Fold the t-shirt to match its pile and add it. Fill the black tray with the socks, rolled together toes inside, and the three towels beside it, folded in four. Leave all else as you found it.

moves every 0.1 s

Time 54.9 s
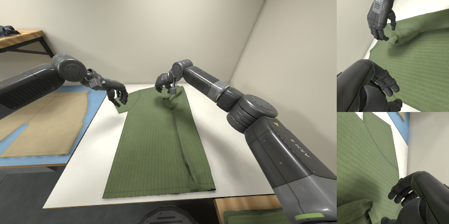C544 R494597392511590542404499528034t515522625i521571625m504572625r487572622l472573609e560560307 L444586350500600499436499423012t515466624i521440626m504440625r488439622l472437609e380549273 E497535

R508502502500501501500 L473504535501488501500
R507503502500501501500 L474505536501488501500
R507503502 L475506537500488501500
R507504501500500502500 L475507538500487500500
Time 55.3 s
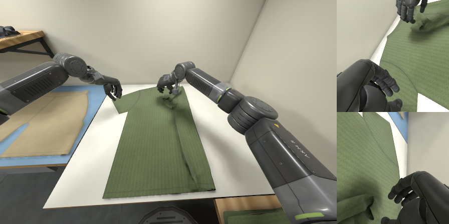C544 R497599394510590542404497529034t515522625i521571625m504572625r487572622l472573609e562561307 L432588367499600499452499412012t515466624i521440626m504440625r488439622l472437609e385550278 E497535

R507503501 L476507538501487500500
R507503501 L479506534501489501500e521500518
R506502501500500501500 L483505529501491501500e521499517
R505502500 L488503522501493501500
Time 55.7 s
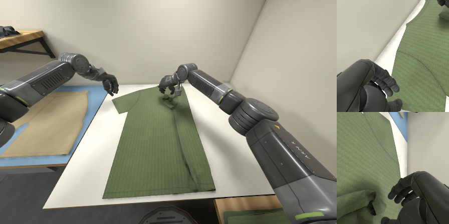C544 R499601395508590542404496529034t515522625i521571625m504572625r487572622l472573609e563563306 L423592381500600499466499406012t515466624i521440626m504440625r488439622l472437609e393550285 E497535

R504501499500501501500 L492502515501495500500
R502499499 L496500508501497500500
hold
hold
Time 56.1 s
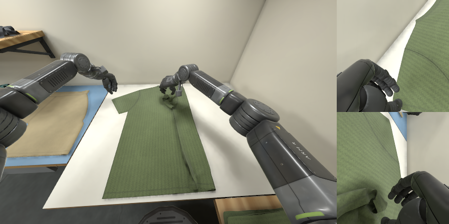C544 R500601395508591542405495530034t515522625i521571625m504572625r487572622l472573609e563563306 L420592386500600499471499404012t515466624i521440626m504440625r488439622l472437609e396550287 E497535

hold
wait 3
L502498499
L503497498
hold
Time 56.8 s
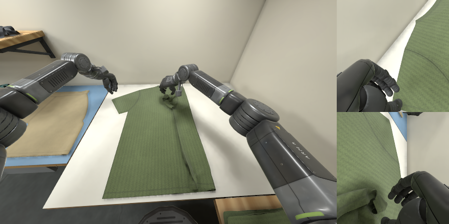C544 R500601395508591542405495530034t515522625i521571625m504572625r487572622l472573609e563563306 L420592386500600500471499404012t515466624i521440626m504440625r488439622l472437609e396550287 E497535

hold
hold
R501502500
R501506501 L501499499
R501510501
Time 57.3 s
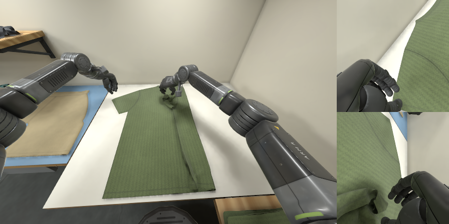C544 R500602395508590542405495529034t515522625i521571625m504572625r487572622l472573609e563564306 L421592386500600500471499404012t515466624i521440626m504440625r488439622l472437609e396550287 E497535

R501512502
R500513502500499500500 L501498499
R500513503
R500511503
